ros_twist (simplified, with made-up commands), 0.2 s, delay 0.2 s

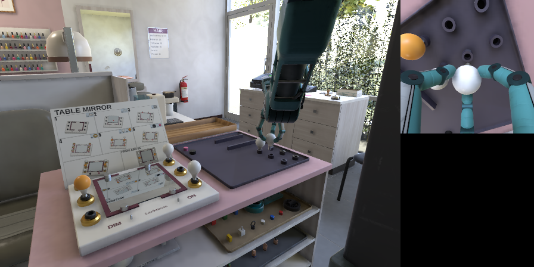R 485 -378 100, 0 0 -100, -53 85 0, 38, tips 0 -28 152, 23 13 151, -23 13 152. Base. Camera -177 359 427, 82 -48 -30, -51 -86 -2

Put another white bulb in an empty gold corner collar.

twist: {linear: {x: 0.058, y: 0.227, z: 0.039}, angular: {x: -0.02, y: -0.02, z: 0.29}}
gripper: {position: 0.023}
thumb: {thumb_x: 0.000, thumb_y: 0.000, thumb_z: 0.000}
index: {index_x: 0.000, index_y: 0.000, index_z: 0.000}
middle: {middle_x: 0.000, middle_y: 0.000, middle_z: 0.000}
cmd_vel: {linear: {x: 0.000, y: 0.000}, angular: {z: 0.00}}
